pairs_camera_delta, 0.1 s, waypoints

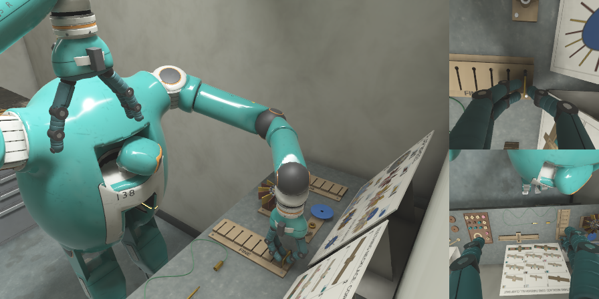R -212 -39 542, 3 87 49, 61 -40 68, 126, tips 0 -75 146, 12 74 147, -12 74 147. L 151 265 797, 3 86 50, 79 29 -55, 8, tips 0 13 145, 12 -12 146, -12 -12 146. Base. Camera 660, -2 -87 -48

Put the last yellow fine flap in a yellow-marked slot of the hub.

R: position x=+0 y=+0 z=+0 rotation rx=-0.2 ry=-0.1 rz=+0.2 | L: position x=+0 y=-1 z=+0 rotation rx=+0.2 ry=+0.4 rz=+0.1 grip=-8 thumb thumb_x=+0 thumb_y=-5 thumb_z=+0 index index_x=+0 index_y=+4 index_z=+0 middle middle_x=+0 middle_y=+4 middle_z=+0 | base forward=+0 left=+1 turn_left=+0.0
